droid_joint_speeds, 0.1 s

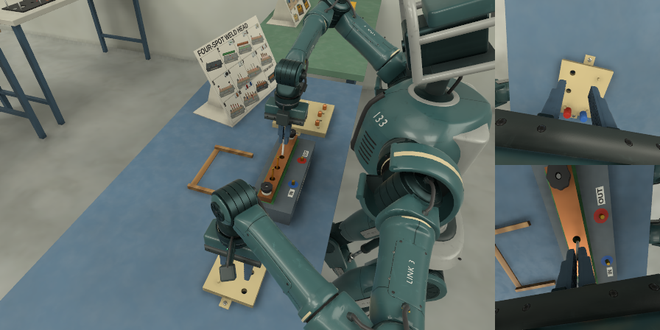R joints 121 19 -107 112 -64 74 -5, 352 -25 142, -1 0 -100, -100 0 1, 5. L joints 113 90 -102 122 -85 100 -58, 329 402 121, 0 1 -100, 100 1 0, 35. Torso joints 348. Base. Camera 184 723 736, 26 -69 -68, -94 -35 -1

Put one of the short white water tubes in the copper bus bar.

[-0.04, 0.01, -0.04, 0.03, -0.06, -0.05, 0.02, 1.00, 0.00, 0.01, 0.00, 0.00, 0.00, 0.00, 0.00, 0.68, 0.000, 0.000, 0.000, 0.00]
